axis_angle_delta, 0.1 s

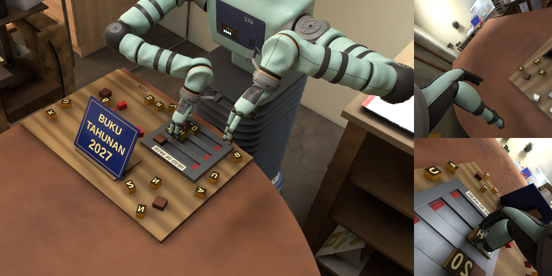R 386 20 802, -11 0 -99, 99 0 -11, 25, tips 13 21 104, 17 59 105, 3 59 105. L 485 279 1070, 0 0 -100, -100 0 0, 81, tips 13 10 103, 18 -89 104, 3 -90 105. Base. Camera 1137 648 1771, -58 -41 -71, -64 76 9

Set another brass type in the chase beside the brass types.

right position: 0.0 -0.2 -0.3; rotation: 0.23 -0.59 0.77 1.0; gripper: 1.1; thumb: 0.1 1.4 -0.4; index: 0.0 -0.9 -0.2; middle: 0.0 -0.5 -0.1
left position: 0.0 0.0 0.0
